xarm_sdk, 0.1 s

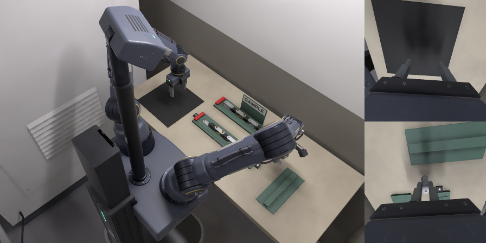R 451 -320 65, 0 0 -100, -100 -1 0, 17. L 398 243 77, 0 0 -100, 100 0 0, 70. Base. Camera -344 -578 1225, 43 45 -78, 74 -67 1
right.set_servo_cartesian([451.2, -319.6, 65.0, -179.9, -0.2, -89.4])
right.set_gripper_position(130)
left.set_servo_cartesian([397.9, 242.9, 77.0, 179.8, -0.2, 90.3])
left.set_gripper_position(543)
base.move(0.0, 0.0, 0.0)

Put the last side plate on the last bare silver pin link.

right.set_servo_cartesian([442.5, -263.0, 68.9, -180.0, 0.0, -89.4])
right.set_gripper_position(0)
left.set_servo_cartesian([397.8, 242.8, 77.1, 179.8, -0.1, 90.3])
base.move(-0.1, 0.0, 0.0)
